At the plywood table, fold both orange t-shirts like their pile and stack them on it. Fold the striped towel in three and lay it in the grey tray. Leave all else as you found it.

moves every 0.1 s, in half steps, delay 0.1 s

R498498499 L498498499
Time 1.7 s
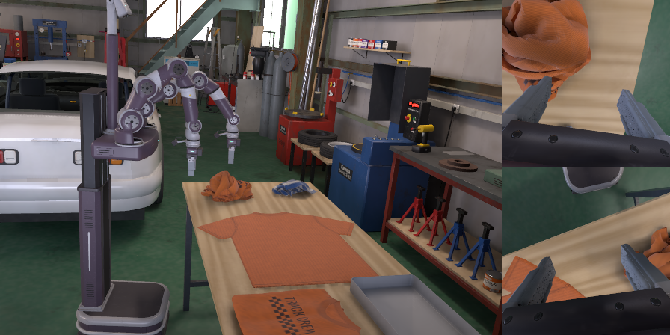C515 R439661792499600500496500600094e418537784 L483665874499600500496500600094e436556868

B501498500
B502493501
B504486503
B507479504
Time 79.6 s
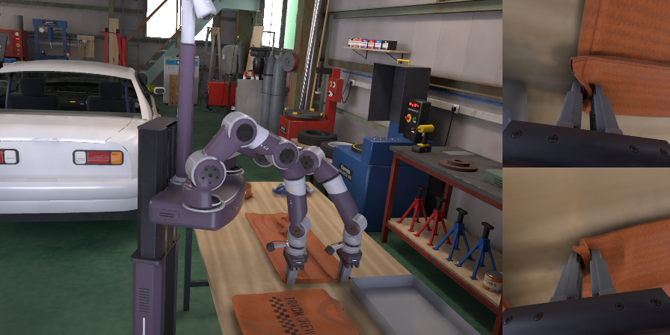C515 R548705626495598519478480596013e529583607 L598706638496598519477481596013e558597646

R498502507502500499496 L496504507502500501496
R498502507 L496504509
R498502507500500500494 L496502507500500500495
R498500507500500500494 L496502507500500500495
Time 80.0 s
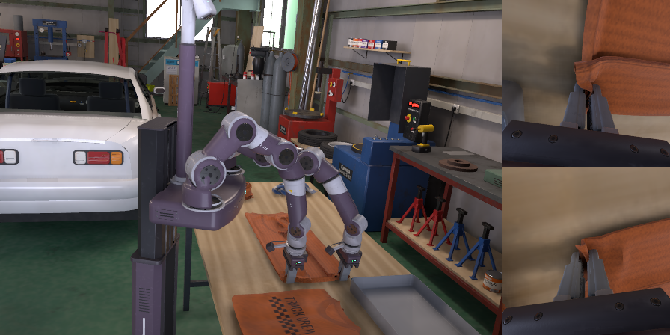C515 R547705626495598520478480595011e528583607 L598706638495598520478479595010e558598646

R497500505 L496504507
R497502503
R497502503
hold
hold
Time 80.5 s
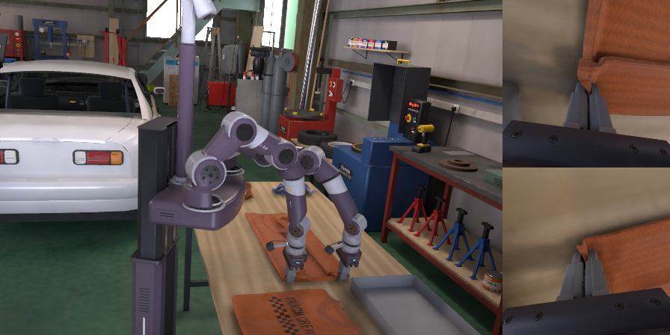C515 R547705627495598520478480595007e528583608 L598705639495598520478479595007e558597646

hold
R496490507 L495490510
R494474514498500499500 L495474518498500499500
R492460523494500500500 L495460524495500497500
R491450528494500500500 L491450528493500498490
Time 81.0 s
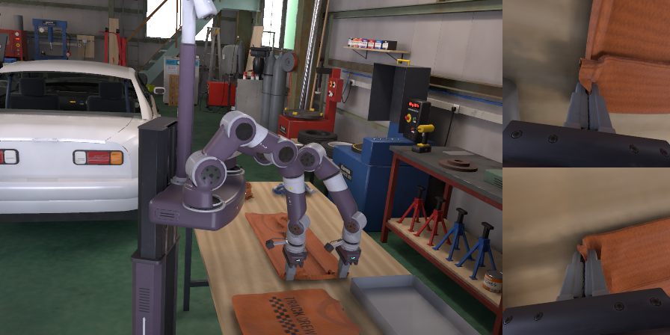C515 R547703629496598519478480595007e527581609 L598703641496598519478480595006e559593647

R490446530493500498500 L490446530494500500500
R490448530493500498500 L490444530494500500500
R491450532494500500500 L491446532496500499500
R491450532496500499500 L491448534496500499500
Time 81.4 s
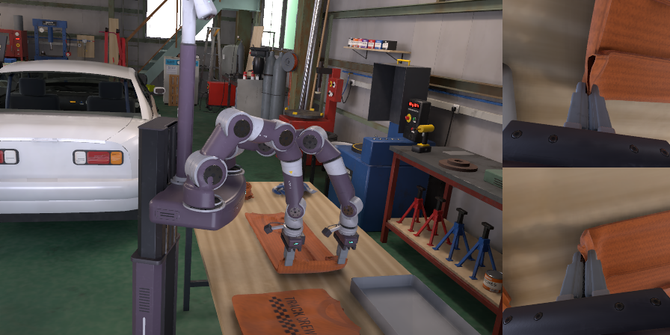C515 R545692635497599514477486596007e526569616 L596692647497599514477486596005e559578653

R489450534496500499500 L489450534496500499500
R489452534494500500500 L489452534494500500500
R488454537494500500500 L490454536496500499500
R488456539496500499500 L490454538496500499500
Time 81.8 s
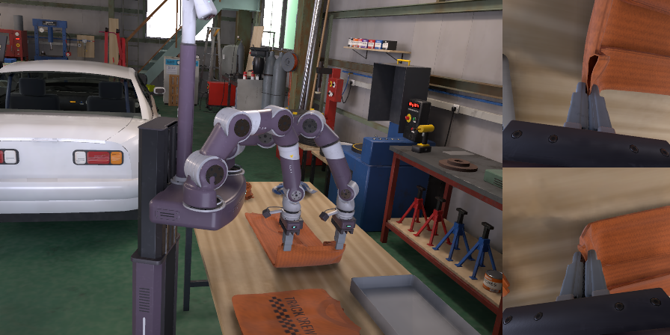C515 R544681643498600510477490597007e523559622 L594681655498600509478490597005e557566659

R488456539496500499500 L488454539496500499500
R488456539496500499500 L488456539496500499500
R486458539496500499500 L489458541
R487460541496500501500 L488460543498500499500
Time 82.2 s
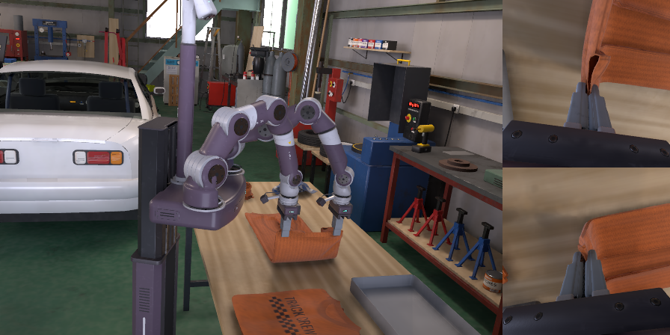C515 R542672650499600506477494597007e517552626 L592673662499600506478494597005e554556667

R488460543496500501500 L488460543496500499500
R486460546496500499500 L488460543496500499500
R486462546 L486462546
R486464544498500499500 L486464546498500501500
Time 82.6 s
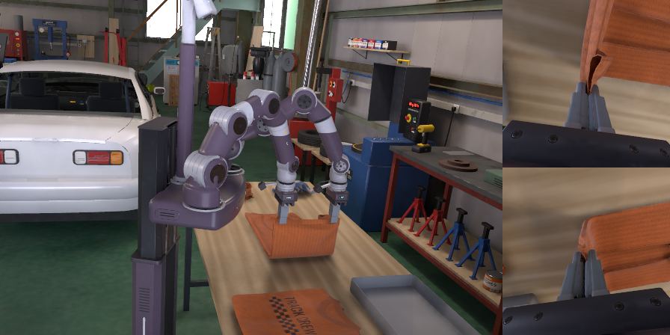C515 R540663661499600502477498597007e512548630 L590663673500600502478498597005e550548674

R488472537 L490470536498500501500
R491480526498500501500 L493478525498500499500
R495488512 L495490512
hold
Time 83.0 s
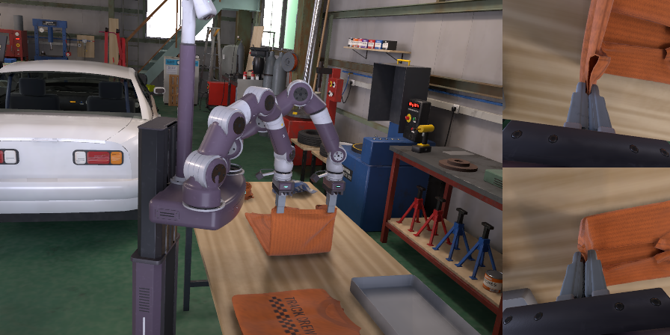C515 R537657670500600500477500597007e508547633 L588657682500600500478500598005e546543680

hold
hold
hold
hold
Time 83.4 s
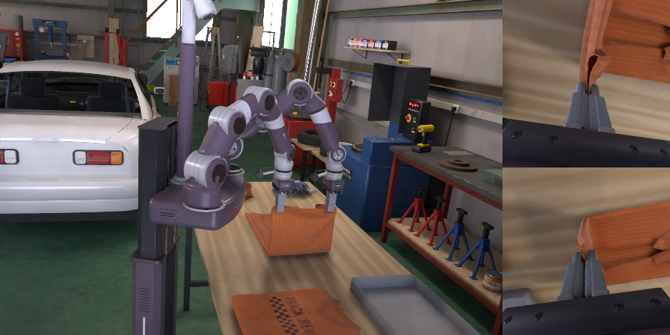C515 R537656670500600500477500597007e508547633 L588657682500600500478500598005e546543681

hold
hold
R497498497
hold
hold
L498496499
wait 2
